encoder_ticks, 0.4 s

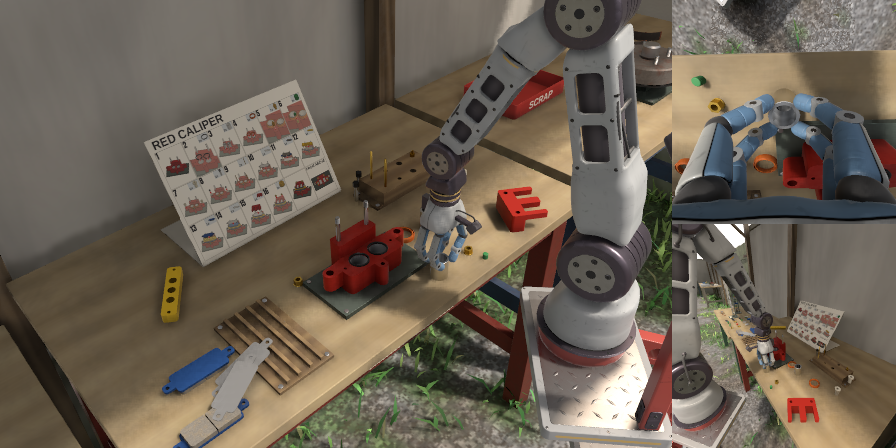R joints 30 8 144 1 27 -79, 572 -157 874, 1 0 -100, 66 75 1, 20, tips 19 -18 146, 18 19 146, -18 16 146, -18 -16 146. Torso joints 347. Base. Camera 626 873 1752, 12 -78 -61, -99 -12 -5
2395,2143,3690,2054,2354,1145,20,19,-18,146,18,19,146,-18,16,146,-18,-16,146,347,0,0,2048

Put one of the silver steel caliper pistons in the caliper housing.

2395,2144,3691,2054,2353,1144,0,19,0,137,18,-9,133,-18,-10,133,-18,9,133,347,0,0,2048
